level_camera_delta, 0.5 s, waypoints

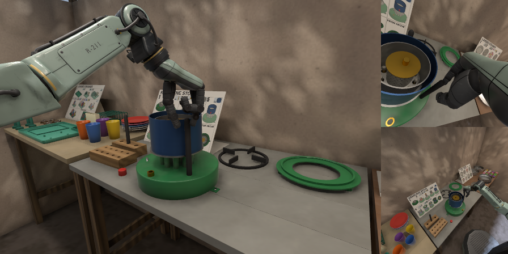R -21 129 571, 0 100 0, 92 0 38, 12, tips 20 36 149, 20 81 151, 8 52 89, -14 48 79. Base. Camera 357, -1 25 97, 100 3 0

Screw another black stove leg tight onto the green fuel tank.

R509497513500469500496t500500500i500492498m500500500r500500500 B500500499
